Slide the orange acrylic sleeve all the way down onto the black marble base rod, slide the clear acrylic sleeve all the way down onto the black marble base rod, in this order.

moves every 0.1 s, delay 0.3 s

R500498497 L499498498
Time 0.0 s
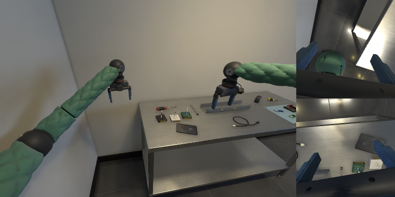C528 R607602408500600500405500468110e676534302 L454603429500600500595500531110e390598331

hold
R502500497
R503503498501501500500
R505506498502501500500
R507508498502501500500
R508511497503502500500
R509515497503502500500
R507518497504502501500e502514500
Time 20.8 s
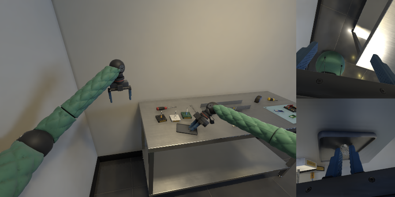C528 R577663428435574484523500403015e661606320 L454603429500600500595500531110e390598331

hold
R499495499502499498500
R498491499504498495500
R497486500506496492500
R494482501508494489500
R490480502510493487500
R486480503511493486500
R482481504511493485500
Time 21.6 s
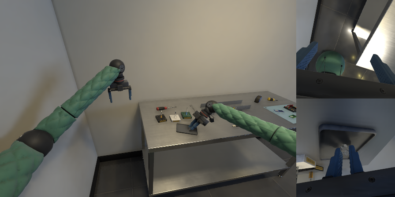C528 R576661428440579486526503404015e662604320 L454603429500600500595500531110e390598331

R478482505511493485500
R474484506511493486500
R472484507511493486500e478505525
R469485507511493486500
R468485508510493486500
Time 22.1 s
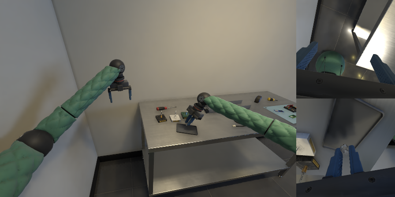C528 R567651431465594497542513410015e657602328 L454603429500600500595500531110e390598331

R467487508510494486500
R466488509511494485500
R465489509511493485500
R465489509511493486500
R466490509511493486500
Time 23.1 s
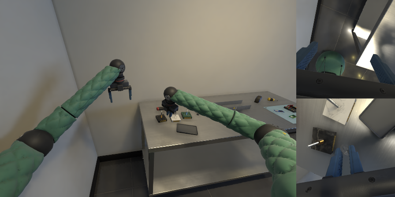C528 R536641441509595529569515429015e633605351 L455603429500600500595500531110e391597331

R480495509511493486500
R485495509511493486500
R489496508511493486500
R494496508510494487500
R497497505507495490500
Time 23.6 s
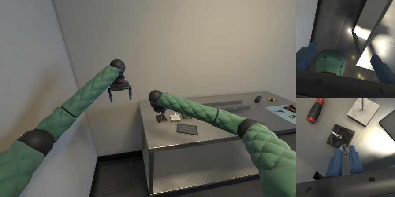C528 R524638446527583549580509441015e620604359 L455603429500600500595500531110e391597331

R498498502505497494500
R499498500503498497500
hold
R499498499
hold
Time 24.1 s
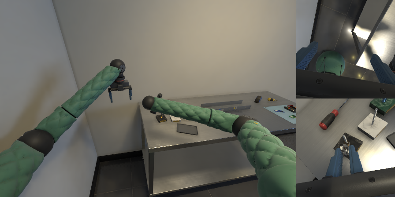C528 R520638450537568564587500450015e616603362 L455603429500600500595500531110e391597331

R499498500
R502498503
R505499508
R508501514
R511502518
R511502518
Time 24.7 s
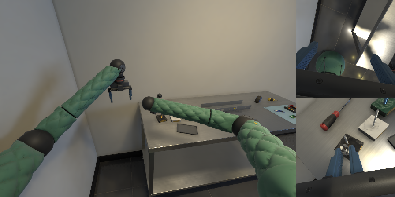C528 R521638451536567564587500451015e615603362 L455603429500600500595500531110e391597331

R509502516
R505502509
R502502503
R500502499
R500502499
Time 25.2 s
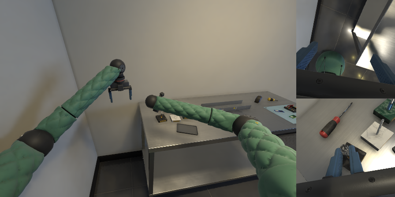C528 R526640460536567564587500451015e616602362 L455603429500600500595500531110e391597331

R499503499
R499503498
R499503498
hold
hold
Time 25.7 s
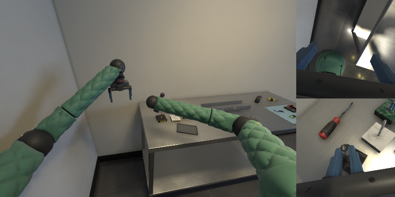C528 R526642461537567565587500451015e616603362 L455603429500600500595500531110e391597331

R499500498
R499497498
hold
R499498498
R499500498
R499502498
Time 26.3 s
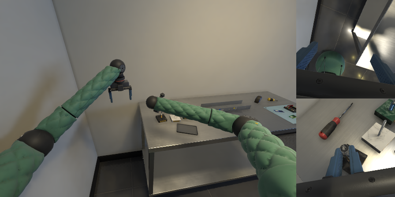C528 R526641461536567565587500451015e616603362 L455603429500600500595500531110e391597331

hold
hold
hold
R499500499
R499497499
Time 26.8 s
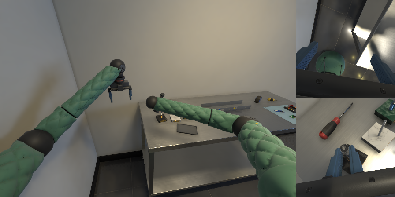C528 R526642461537566565587500451015e616603362 L455603429500600500595500531110e391597331

hold
R500498498
R500500498
R500502498
hold
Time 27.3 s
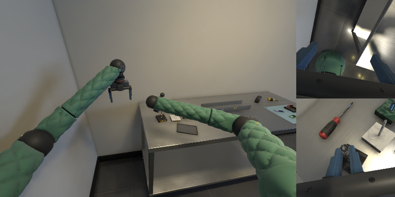C528 R526641461536567564587500451015e616603362 L455603429500600500595500531110e391597331

hold
hold
R500501499
R500500500
R499499500499501500500
hold
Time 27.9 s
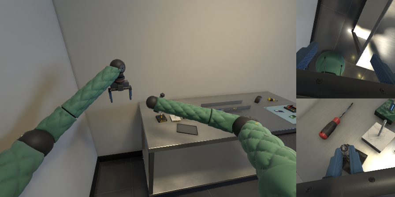C528 R526642461536567565587500451015e616603362 L455603429500600500595500531110e391597331

R498499498
hold
R499499497
hold
R500499497
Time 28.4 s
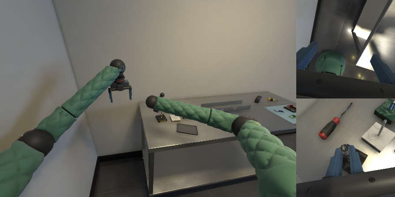C528 R526642461537567564587500450015e615603362 L455603429500600500595500531110e391597331

R501499498
hold
hold
R500499500
R499500500
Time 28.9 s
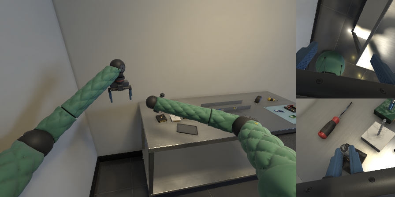C528 R526642461537567564587500450015e616603362 L455603429500600500595500531110e391597331

hold
hold
hold
R499501499e495499503
R499505499e494503502
R500510499e494506501
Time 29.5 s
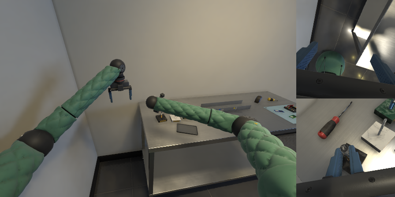C528 R526642461537567564587500450015e616603362 L455603429500600500595500531110e391597331

R499514498
R499515499
R499515498
R499512498
R499507498
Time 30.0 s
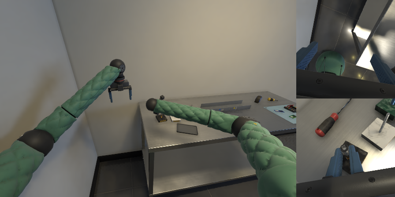C528 R526647461537567564587500450015e615604362 L455603429500600500595500531110e391597331

R499503499
R500501499
R500500499
hold
hold
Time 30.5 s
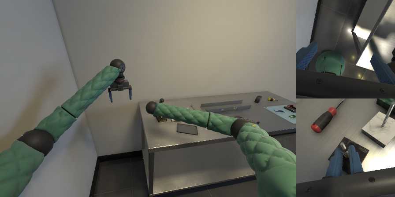C528 R526653461537567564587500450015e615606361 L455603429500600500595500531110e391597331

R500498499
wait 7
R500498498500500500521
hold
hold
hold
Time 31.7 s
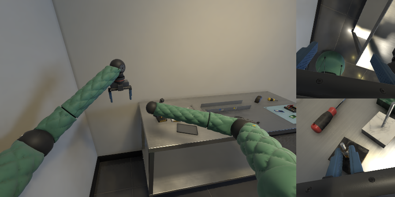C528 R526653461537567564587500450015e615606361 L455603429500600500595500531110e391597331

hold
R497497497
R495495493
R492490487
R489484481
R486476475
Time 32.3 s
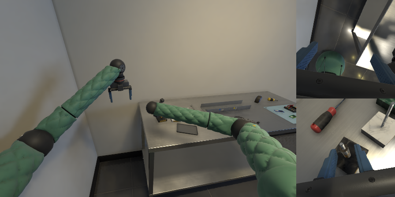C528 R526653461537567564587500450036e615606361 L455603429500600500595500531110e391597331

R484470472
R483467471
R482466470
R485470474
R489475480
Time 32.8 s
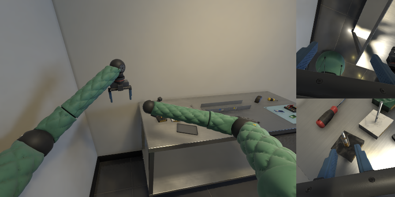C528 R520642449537567564587500450036e615604362 L455603428500600500595500531110e391597331

R493484487
hold
hold
hold
hold
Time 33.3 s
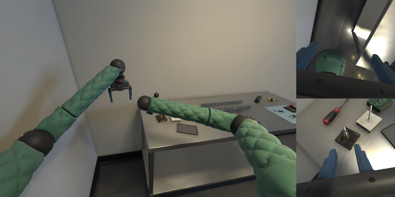C528 R514631440537567564587500450036e613602364 L455603429500600500595500531110e392597331

R499498498
hold
hold
hold
hold
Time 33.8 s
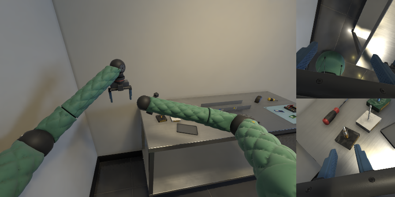C528 R514631439537567564587500450036e613602364 L455603429500600500595500531110e391597331

hold
hold
hold
hold
hold
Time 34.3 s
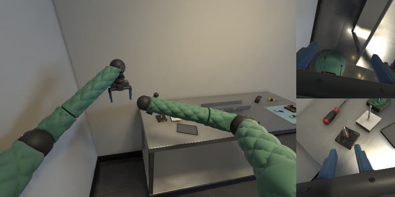C528 R514631439537567564587500450036e613602364 L455603429500600500595500531110e391597331

done
